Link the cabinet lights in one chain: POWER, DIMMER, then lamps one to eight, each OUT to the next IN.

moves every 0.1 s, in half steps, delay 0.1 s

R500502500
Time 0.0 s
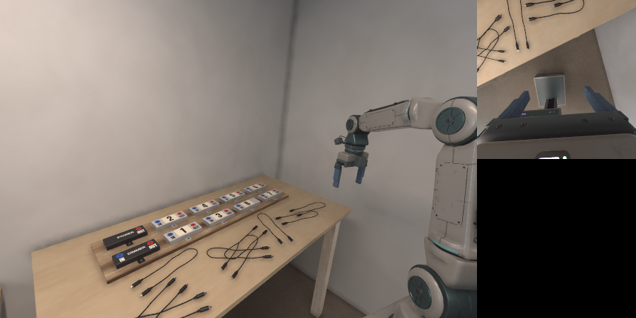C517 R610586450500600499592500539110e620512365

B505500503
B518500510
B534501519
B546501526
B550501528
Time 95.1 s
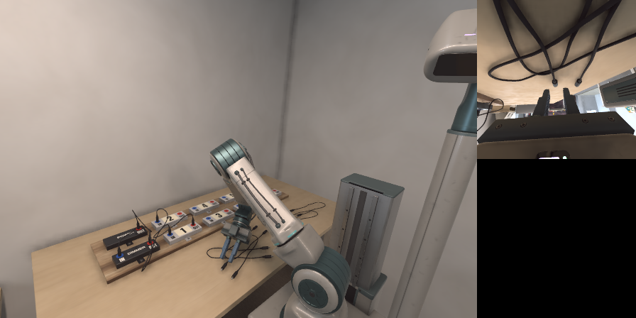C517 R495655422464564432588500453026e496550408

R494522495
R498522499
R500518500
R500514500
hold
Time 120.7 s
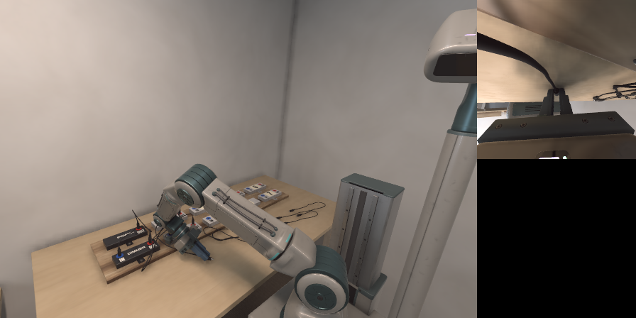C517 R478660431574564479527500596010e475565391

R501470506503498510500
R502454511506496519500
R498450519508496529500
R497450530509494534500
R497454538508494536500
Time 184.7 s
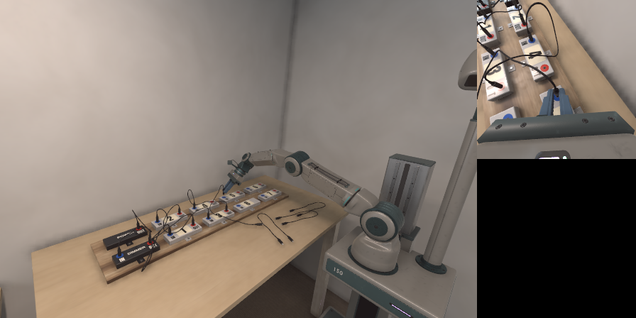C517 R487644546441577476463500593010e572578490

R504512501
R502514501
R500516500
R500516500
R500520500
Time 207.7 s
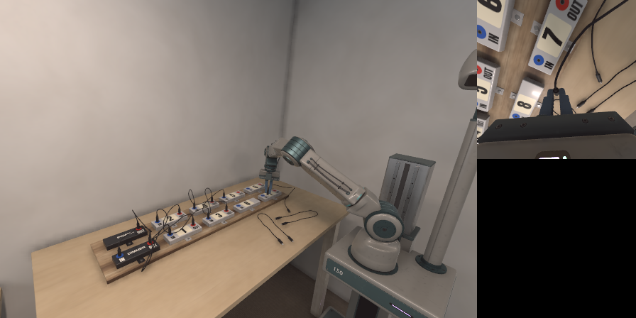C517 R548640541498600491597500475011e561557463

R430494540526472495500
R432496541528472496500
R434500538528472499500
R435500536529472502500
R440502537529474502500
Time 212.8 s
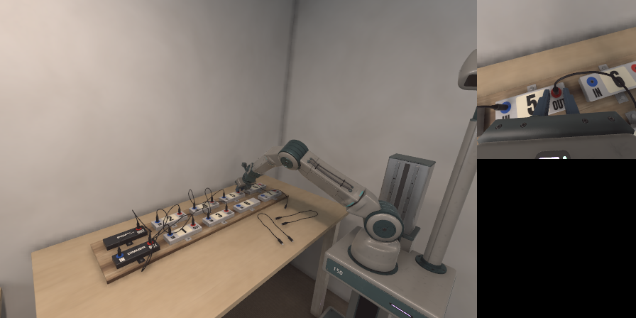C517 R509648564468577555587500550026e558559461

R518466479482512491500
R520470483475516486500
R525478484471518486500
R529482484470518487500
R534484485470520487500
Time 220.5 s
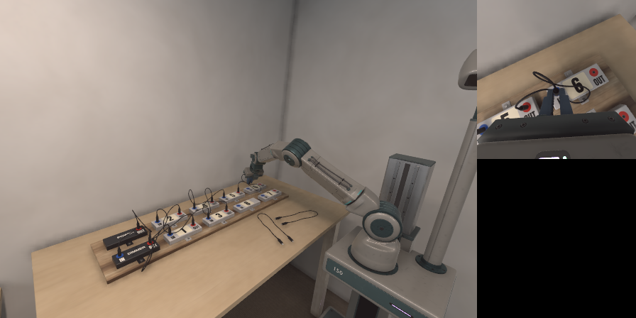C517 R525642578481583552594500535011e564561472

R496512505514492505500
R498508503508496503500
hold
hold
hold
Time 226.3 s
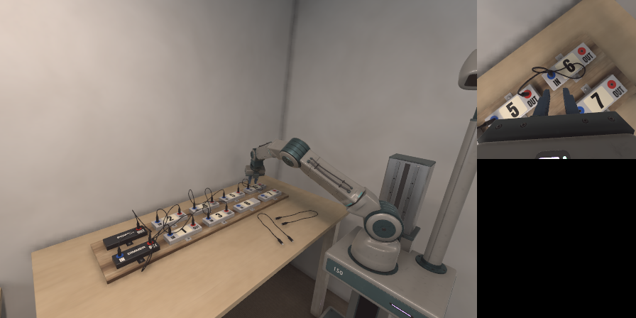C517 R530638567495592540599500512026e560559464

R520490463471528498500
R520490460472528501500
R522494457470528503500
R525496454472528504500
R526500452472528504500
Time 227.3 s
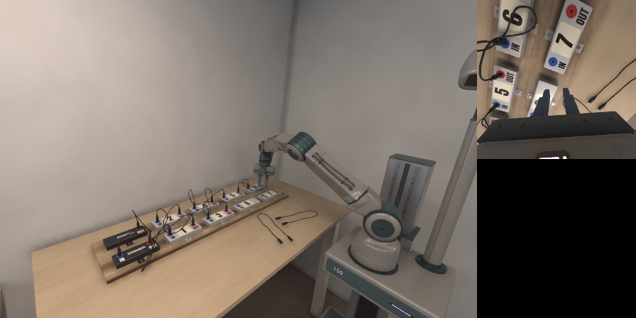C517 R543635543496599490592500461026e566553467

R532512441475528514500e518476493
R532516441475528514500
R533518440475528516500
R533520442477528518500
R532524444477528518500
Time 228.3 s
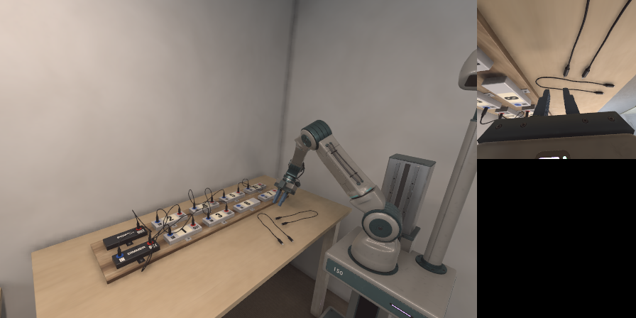C517 R558645514453581464562500421026e580541468

R516538472485528524500
R512538481486526522500
R507532490490520517500
R504522495493512512500
R501510498498506506500
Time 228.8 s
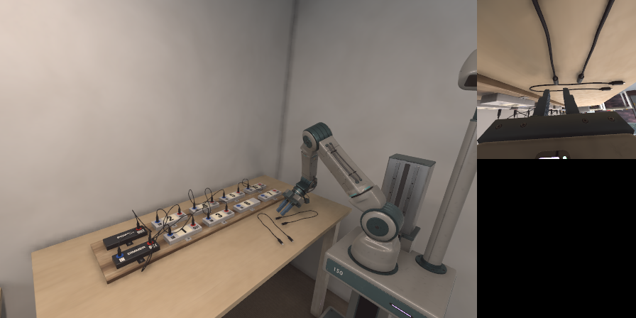C517 R561654508432566468542500409026e584544477

R500504500
R500502500500500500500
hold
R499504502
R494512498500494500500
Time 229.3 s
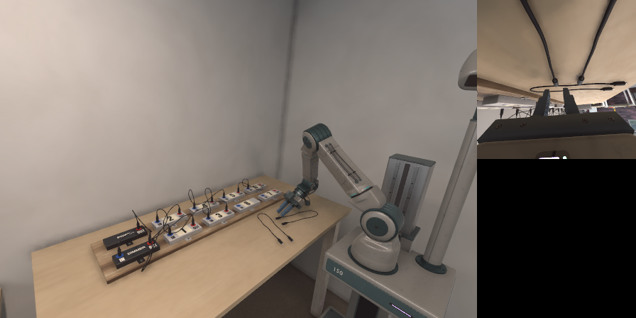C517 R562654508430564469541500409026e585545478

R489520494500490500500
R491526496
R496524499
R500520500
R500512500
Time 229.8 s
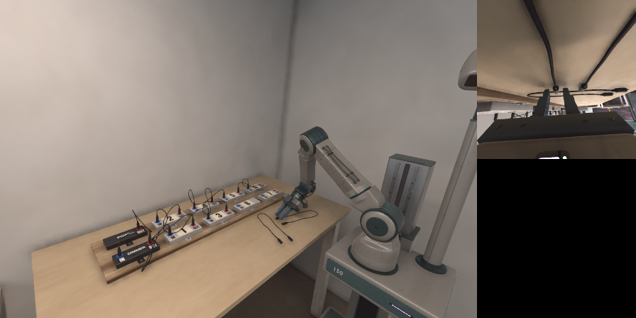C517 R560659508432564466545500411026e583549480

hold
R500504500500498500493
hold
R500506500500500500478
hold
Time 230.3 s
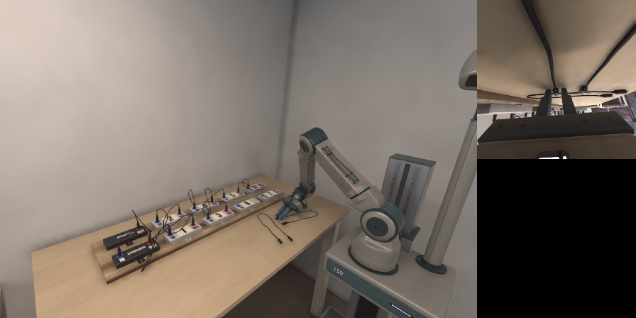C517 R560660507432564465546500411011e583550481

hold
hold
R498492503502498497500
R498478506506496492500e491480476
R496468509509490484500
R495466514512482477500
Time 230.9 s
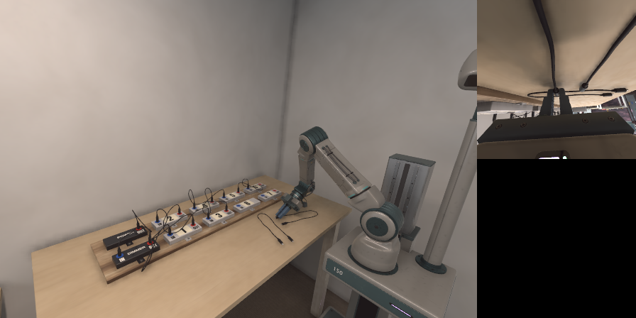C517 R560658508434566465547500412010e582548479

R493468520515478474500
R492468524518478473500
R492472527519480474500
R490474533521480476500
R488476536521480476500
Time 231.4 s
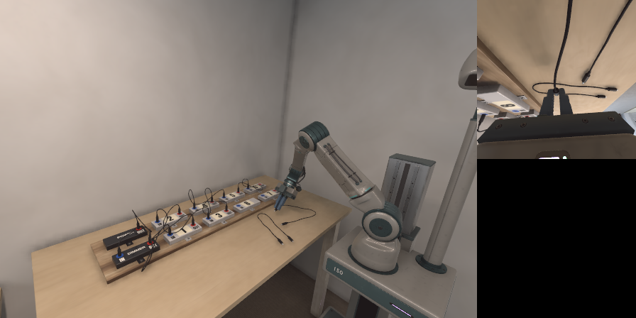C517 R558649513457584466562500422010e577542468

R487478538522480477500
R487480540521480478500
R488482543523478480500
R485486546523478480500
R484486545526480479500
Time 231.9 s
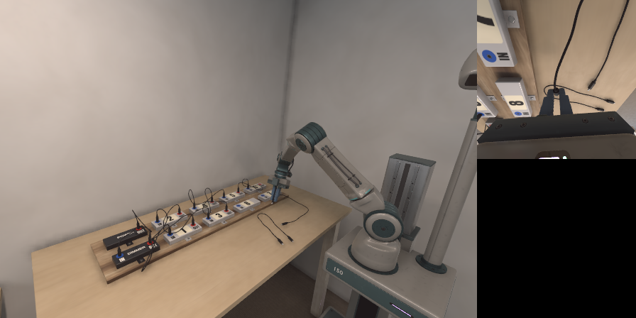C517 R555643524481596478576500435010e572543461

R485488546527480480500
R485490546528480483500
R485494546526480485500
R485496546526478485500
R486496545529478484500
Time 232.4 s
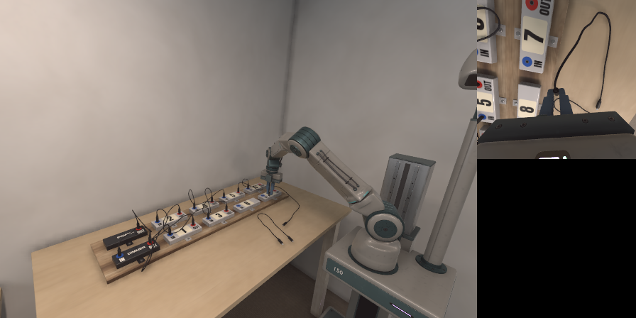C517 R551640536500600499587500450010e565547457

R486498545530480487500
R487500540530480487500
R488502539530478487500
R488506536530478490500
R489508532530480493500
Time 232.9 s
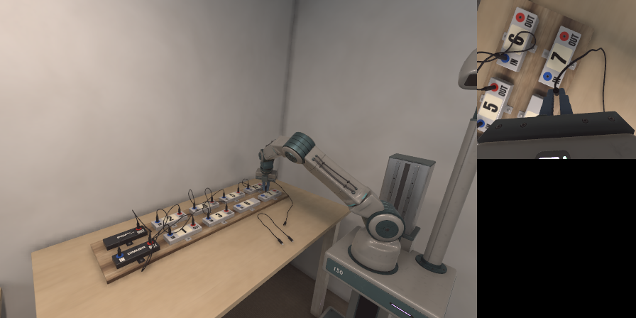C517 R547639547509596526595499468010e559551452

R493510530530480493500
R492512524532480494500
R494514521532480494500
R496516515531480496500
R498514509522484497500
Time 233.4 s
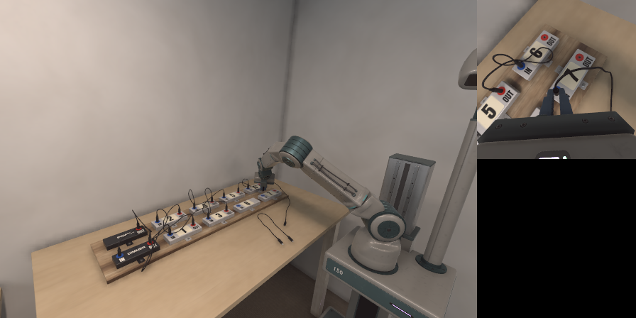C517 R545642555507584553599500486010e556554446

R499512502514490498500
R500506500507496500500
R500504500
hold
hold
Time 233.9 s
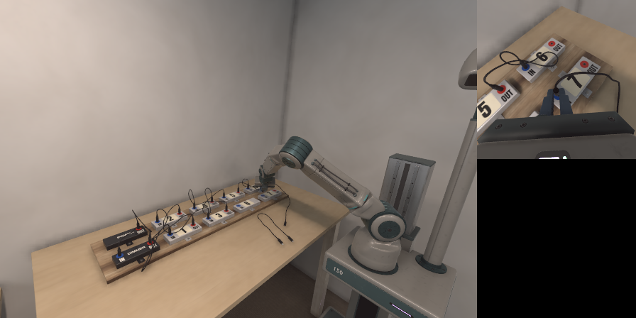C517 R545644556503577564600500495010e555553444

hold
hold
R503510500
R503518500
R503520500
R502516501
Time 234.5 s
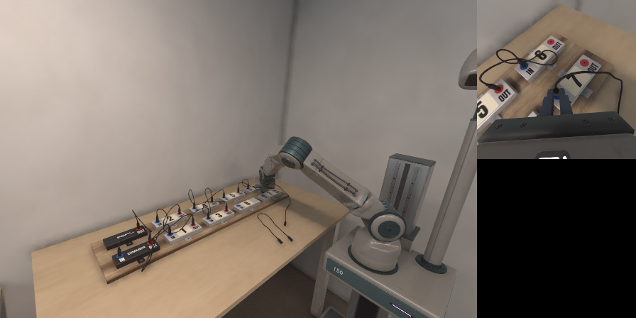C517 R545646556503577564600500495010e555554445

R500516500
R500520500
R500524500
R498526499
R498530499
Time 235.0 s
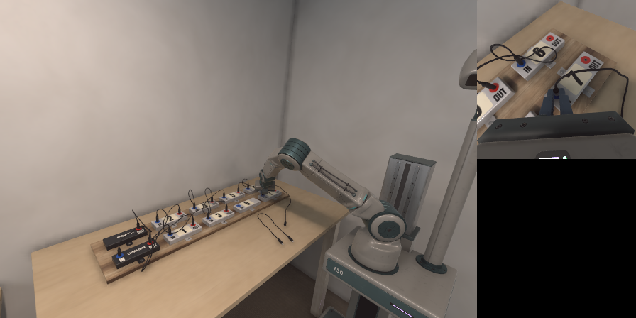C517 R545650556503576564600500495010e554556447

R500528500
R500526500
hold
R498516499
R498508499
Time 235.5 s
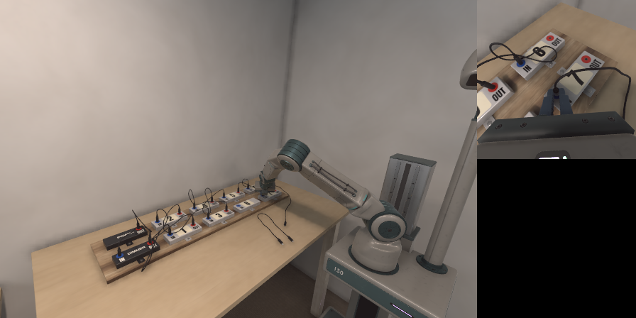C517 R545651556503575566600501495010e554557446

R498502499
R500500500
hold
hold
R500498500500500500516
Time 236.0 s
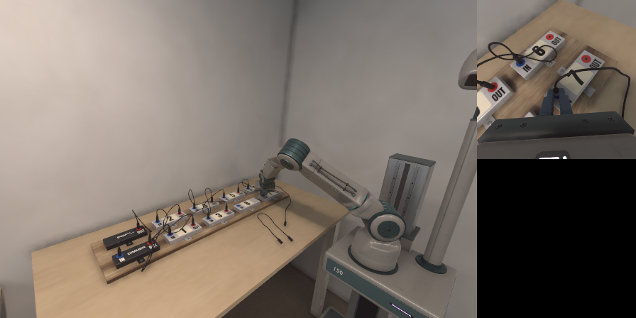C517 R545651556503577564600500495010e554556447

hold
R500500497
hold
hold
R502494494
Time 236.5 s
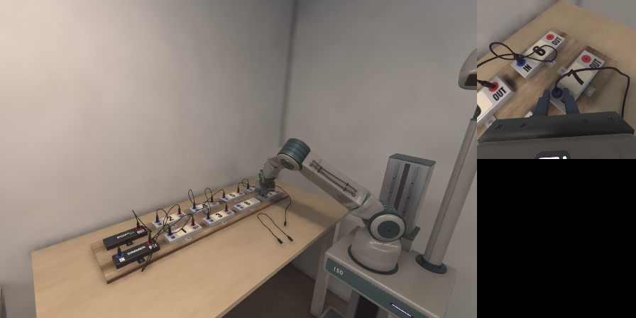C517 R545650556503577564600500495026e554556446

R500480483
R500468473493500500500
R501462468484502501500e515470476
R506464469473504502500
R504470468466504502500
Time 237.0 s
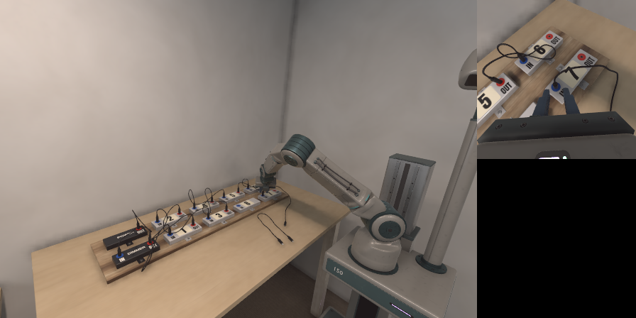C517 R546643550504581558600500494026e556551442

R510476467463506502500
R509480464460506503500
R513484460459506504500
R518486456461506506500
R519492452461506506500
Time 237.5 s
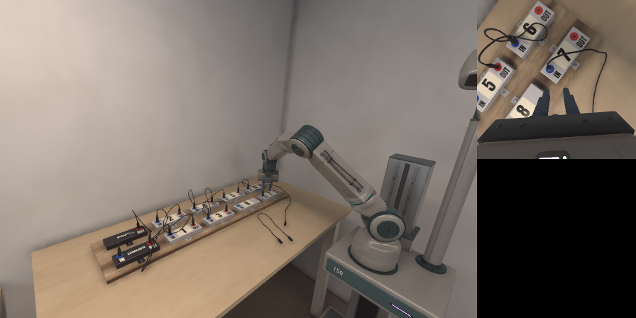C517 R548637541503596527599500489026e564543447

R520494447461504506500
R522500444461504506500
R527504440461506506500
R528510436461506506500
R528514436462506507500
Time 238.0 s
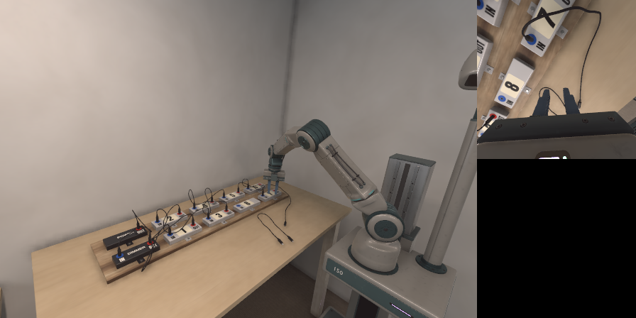C517 R554635526499600492599500484026e571539453

R529518434462504507500
R529524434462504507500
R529528434460506507500
R528532436460506507500e502518534
R526536442461506508500
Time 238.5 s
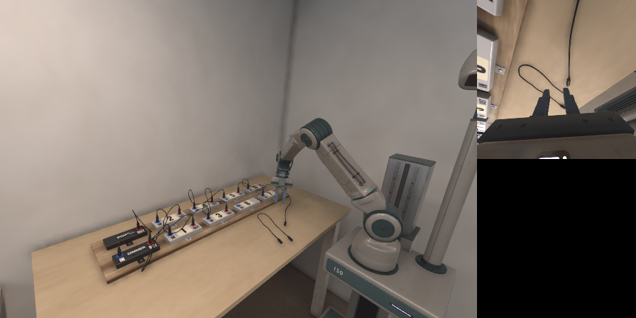C517 R562641509491590458598500479026e576538460

R521542448463504510500
R521546458463504510500
R517548468464506508500
R511542478470506507500
R506532489478504506500
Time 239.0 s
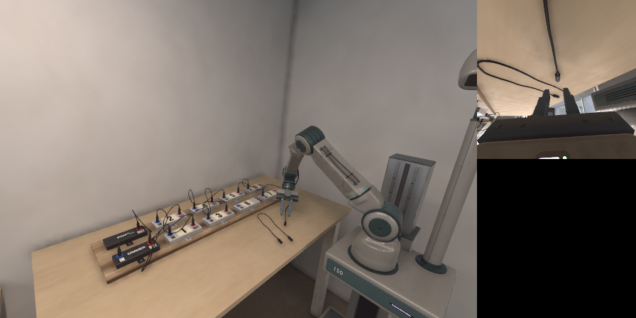C517 R567651497482571432597500474026e576548472

R501518496486502505500
hold
R500504500
hold
hold
hold
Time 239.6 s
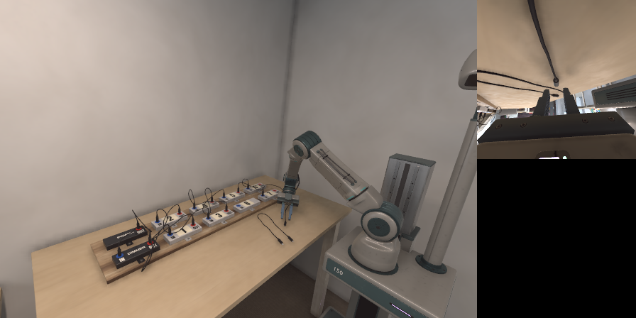C517 R567655496479564426596500473026e576554479

R500508497498502499500
R499518494498504499500
R501524496500504500500
R501522498
R500518500
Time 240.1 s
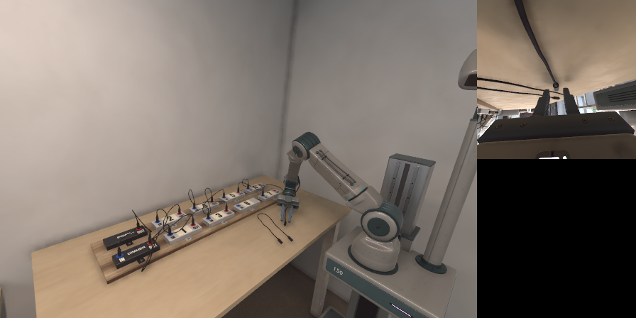C517 R567658495478564427596500471026e576555479

R499514502
hold
hold
R501502498500500500493
hold
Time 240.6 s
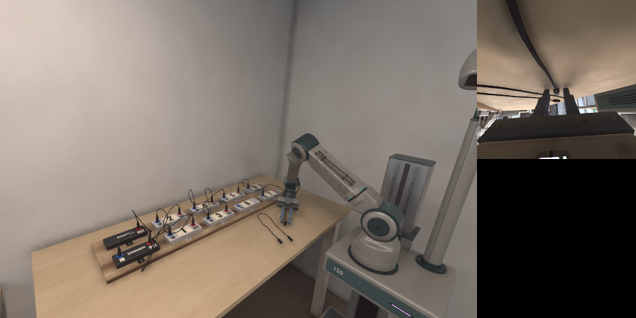C517 R567660496478564427596500471026e575557480

hold
hold
R500502500500500500481
hold
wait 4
R499486502503498500500
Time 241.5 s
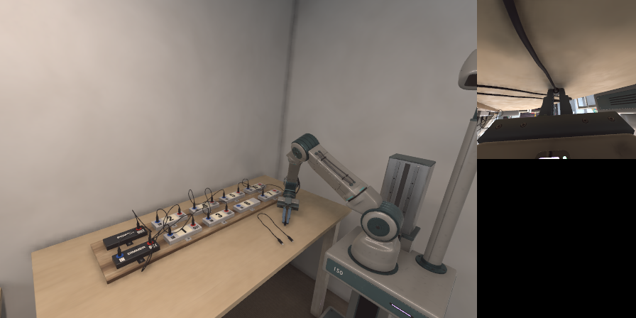C517 R567660496478564426596500471010e575557481

R498470506507494498500
R496458512515484496500
R496454519522476494500
R493452530526472495500
R494454538525472496500
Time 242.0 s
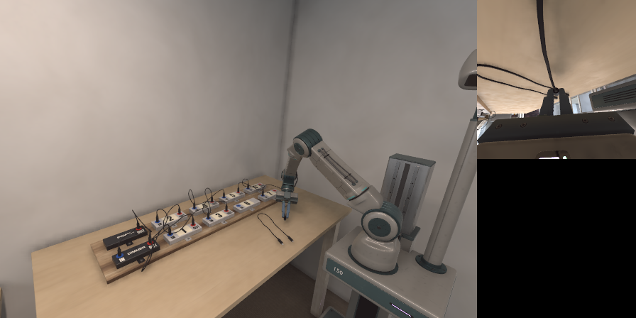C517 R567652498487572432598500481010e575550474

R491458548527472498500
R489462554526474499500
R486464559526474499500
R487468568526472502500
R485470574528472503500
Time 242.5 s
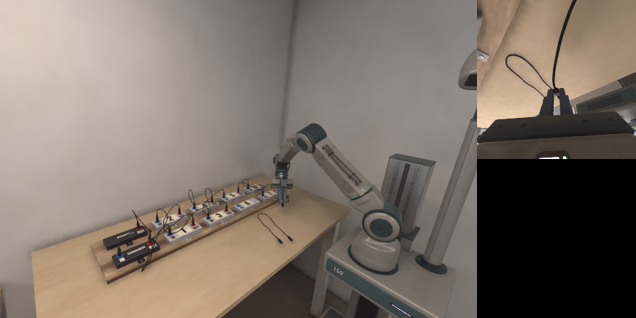C517 R564640511503586449600500506010e575544467

R485472576526472505500
R483476580526472505500
R482482584525474506500
R482484587526474509500
R483486590526472509500e500516520
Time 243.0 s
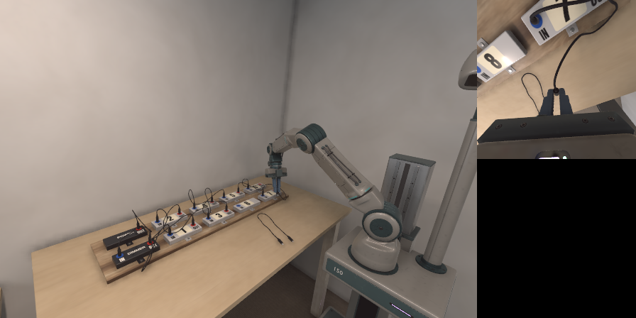C517 R560633532509596473595500531010e575545468

R481488588524472511500e500520523
R480494590524472511500
R482496591525472514500
R483498590524474515500
R482502587522474517500
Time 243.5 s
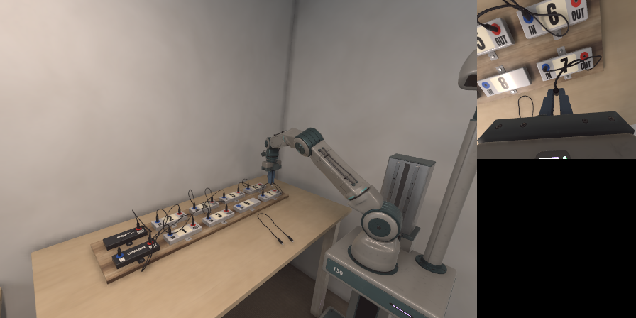C517 R555630556503600496584500554010e576550476

R482504584521472518500
R483508582520472517500
R484510578518472519500
R483516572520472520500
R484518568519474522500
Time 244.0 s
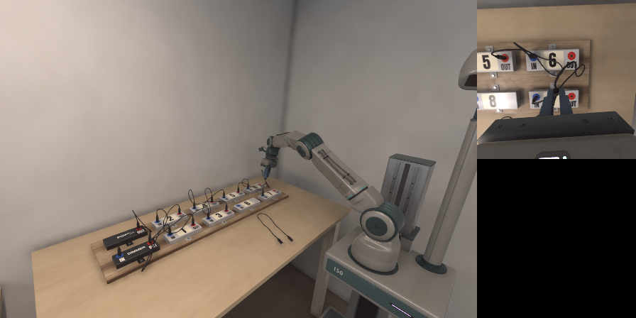C517 R550631578486598513568500573010e582557487

R487520560516474522500
R488524556515472524500
R491526548515472524500
R492530541512472524500
R492534531511474526500
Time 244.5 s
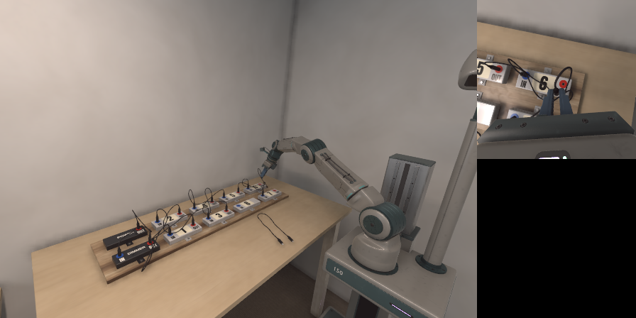C517 R547636594463590521548500588010e592566498

R494536521509474524500
R497528510507480518500
R499520504504488511500
R499512502502494507500
hold
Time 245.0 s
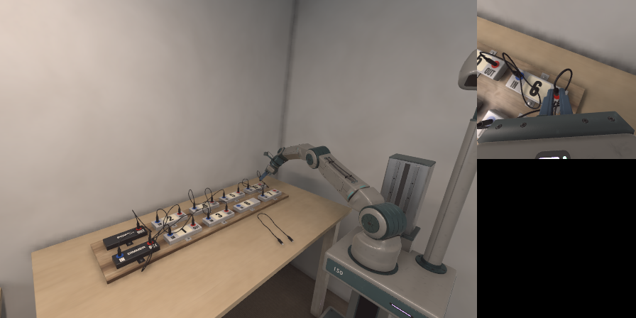C517 R545643599444581518530500595010e601575506

hold
hold
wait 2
R501506498
R501512498
R500516500
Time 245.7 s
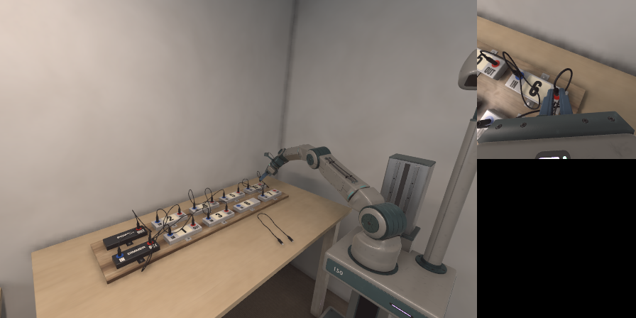C517 R545644599442580517529500596010e601575506

R500518500
R500518500
R500518500
R498514499
R498512499
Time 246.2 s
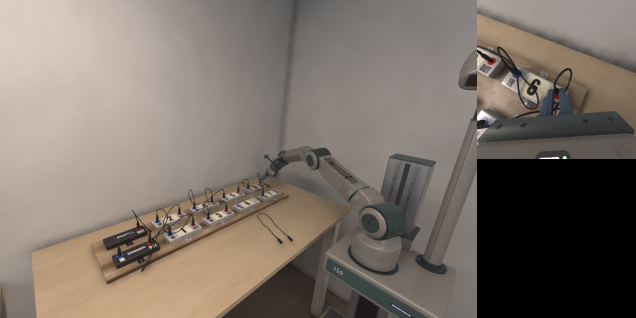C517 R545647599442580518529500596010e601577507

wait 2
R498502499
R498494499
R496492499
R493494500500500500500
R492502501
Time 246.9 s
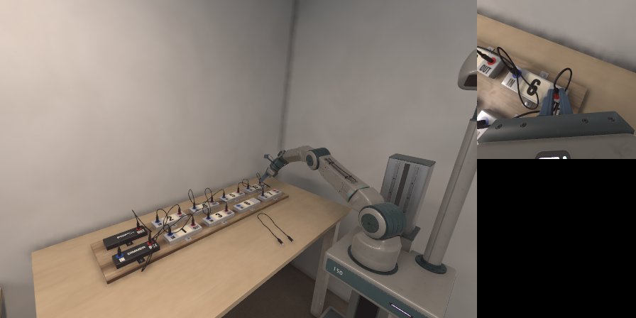C517 R545647599443580517529500596010e601576507

R498510503
R502512501
R503516500
hold
hold
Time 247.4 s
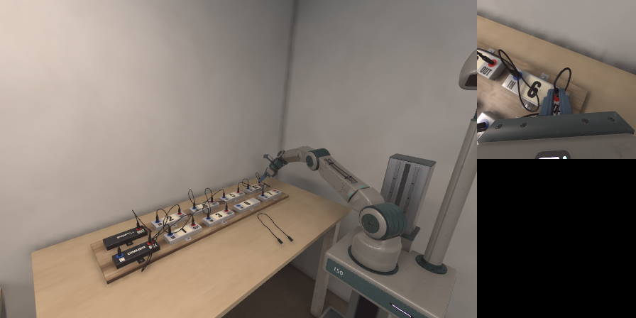C517 R544647599442579518529500596010e601577507

R500508500
R503500500
R507498498
R512498497
R510502497
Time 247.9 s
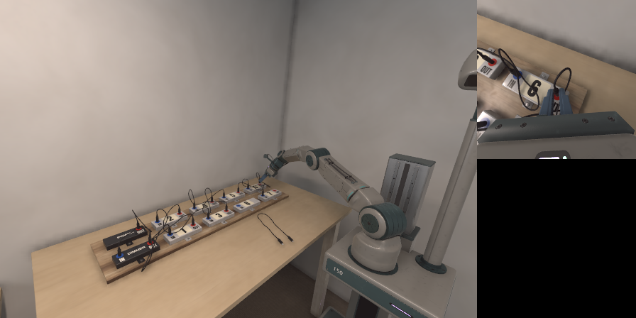C517 R545647599442580517529500596010e601577507

R504508498
R498514499
R500516500
R501516498
hold
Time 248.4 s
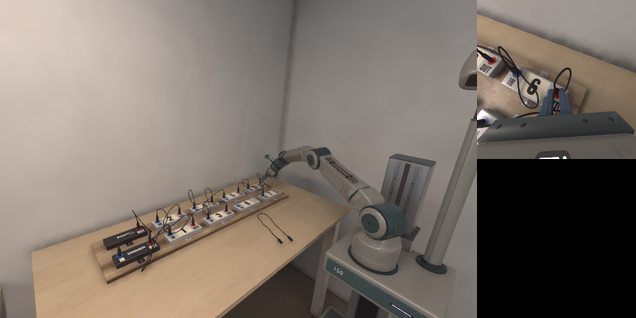C517 R546647599442579518529500596011e602576507

hold
R501516498
R501520498
R501526498
R501534498
R501538498
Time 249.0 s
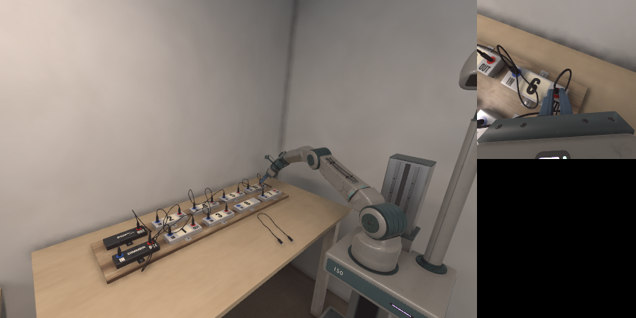C517 R546648599441579518529499596010e602576507

R501540498
R501534498
R501532498
R501518498
R501506498
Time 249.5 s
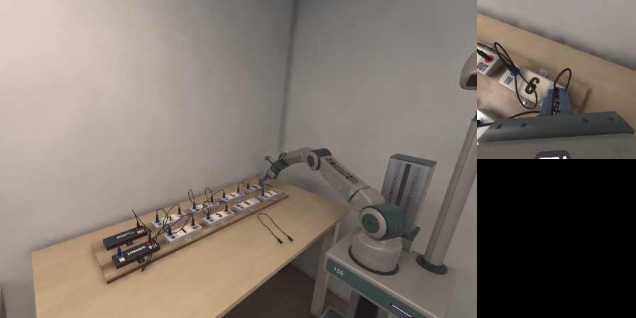C517 R546650599441578518529499596010e602577507

R501500498
R501496498
hold
hold
R501500498
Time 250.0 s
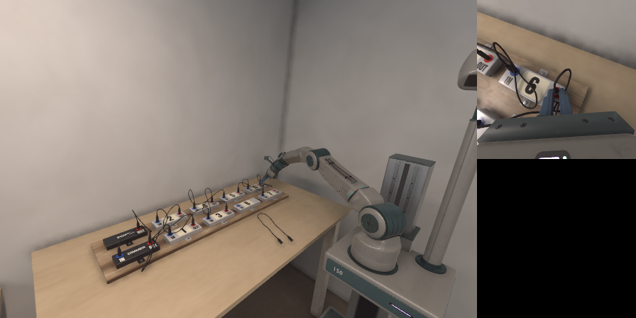C517 R546650599442580517529500596010e602577507

hold
hold
hold
R500502500
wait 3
R500502500500500500516
hold
